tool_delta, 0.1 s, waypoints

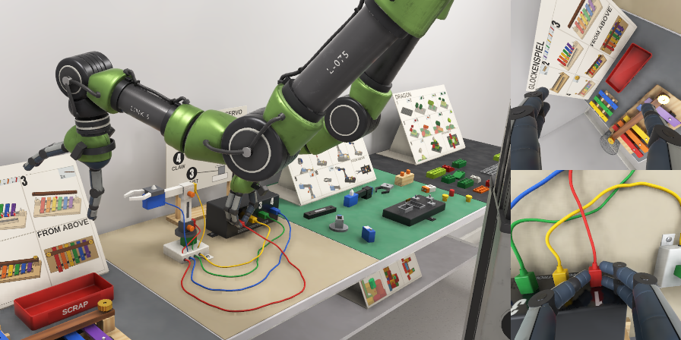R -9 651 1493, -8 100 -3, -68 -8 -72, 11, tips 0 -15 144, 12 13 147, -12 13 146. L -345 406 1051, -52 82 24, 79 57 -22, 126, tips 0 75 145, 12 -74 147, -12 -74 147. Base. Camera 706, 2 32 95, 100 -5 0

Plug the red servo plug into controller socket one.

R499500500500500500490t500506498i500494498m500494498 L500500500500500500500 B500500500
